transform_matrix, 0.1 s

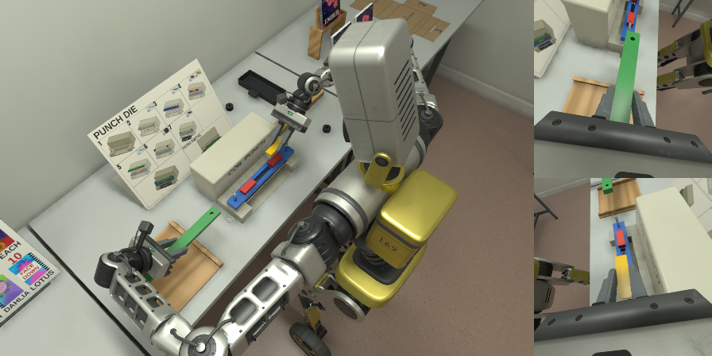R 373 -25 970, -4 76 -65, 100 6 0, 21. L 343 395 957, 3 -72 -69, -100 -5 0, 30. Base. Camera -95 520 1863, 38 -41 -83, -74 -68 0
right matrix: -0.035 0.998 -0.044 0.373 0.653 0.056 0.756 -0.025 0.757 -0.002 -0.654 0.970; gripper: 0.021
left matrix: 0.035 -0.999 0.034 0.343 -0.693 -0.049 -0.719 0.395 0.720 0.002 -0.694 0.957; gripper: 0.030
base: 0.000 0.000 0.000

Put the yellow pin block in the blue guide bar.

right matrix: -0.035 0.999 -0.040 0.369 0.651 0.053 0.757 0.024 0.758 0.000 -0.652 0.958; gripper: 0.000
left matrix: 0.035 -0.999 0.034 0.343 -0.692 -0.049 -0.721 0.395 0.721 0.001 -0.693 0.958; gripper: 0.001
